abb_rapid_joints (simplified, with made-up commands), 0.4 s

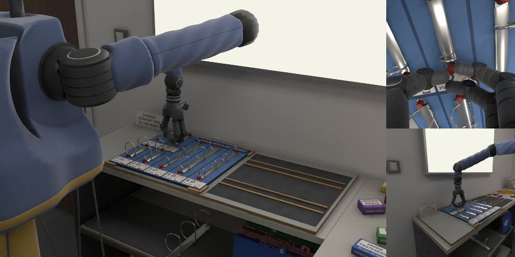R joints 98 19 -116 99 -66 8 -84, 725 -7 825, -7 2 -100, -29 -96 0, 0, tips 0 -13 160, 15 14 162, -15 2 157. Torso joints 686. Base. Camera -735 -1113 1599, 77 52 -36, 56 -83 -1
MoveAbsJ [98.5,18.8,-115.7,99.2,-65.6,8.0,-83.7], v10, fine, tool0;
g_MoveTo 0.0;
Set_thumb [0.0,-13.3,160.1];
Set_index [15.2,13.7,162.0];
Set_middle [-15.2,2.3,156.7];
Set_torso [685.7];
Set_base [0.0,0.0,0.0];

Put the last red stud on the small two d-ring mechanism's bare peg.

MoveAbsJ [98.1,18.7,-115.9,98.9,-65.4,7.7,-83.9], v20, fine, tool0;
Set_thumb [0.0,-4.5,154.9];
Set_index [15.2,-0.2,154.6];
Set_middle [-15.2,2.8,156.7];
Set_base [0.0,-0.1,0.0];
